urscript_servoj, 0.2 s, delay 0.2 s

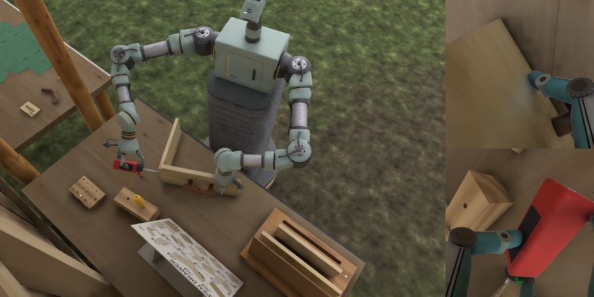R joints 82 59 -103 98 69 -48 -120, 608 -344 856, 58 11 -81, -80 -12 -59, 80, tips 0 -4 135, 61 45 147, -48 43 150. L joints 78 25 -96 96 -132 96 56, 492 86 821, 2 0 -100, 98 21 2, 11, tips 0 18 145, 5 -11 140, -5 -10 140. Torso joints 357. Base. Camera 1054 302 2141, -48 -20 -86, -41 91 2
servoj([1.4310, 1.0235, -1.8044, 1.7019, 1.1994, -0.8373, -2.1026]) # right
rq_move(111) # right
set_thumb([0.000, -0.004, 0.135]) # right
set_index([0.061, 0.045, 0.147]) # right
set_middle([-0.048, 0.043, 0.150]) # right
servoj([1.3650, 0.4304, -1.6701, 1.6706, -2.3037, 1.6781, 0.9723]) # left
rq_move(235) # left
set_thumb([0.000, 0.018, 0.145]) # left
set_index([0.005, -0.011, 0.140]) # left
set_middle([-0.005, -0.010, 0.140]) # left
set_torso([0.357])
set_base([0.000, 0.000, 0.0000])

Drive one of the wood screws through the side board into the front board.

servoj([1.4351, 0.9996, -1.8087, 1.7149, 1.2062, -0.8698, -2.0713]) # right
rq_move(138) # right
set_thumb([0.000, 0.024, 0.107]) # right
set_index([0.037, 0.017, 0.151]) # right
set_middle([-0.025, 0.009, 0.149]) # right
servoj([1.3385, 0.4215, -1.6767, 1.6365, -2.2969, 1.6582, 0.9537]) # left
rq_move(177) # left
set_thumb([0.000, -0.025, 0.110]) # left
set_index([-0.028, 0.016, 0.099]) # left
set_middle([0.029, 0.016, 0.098]) # left
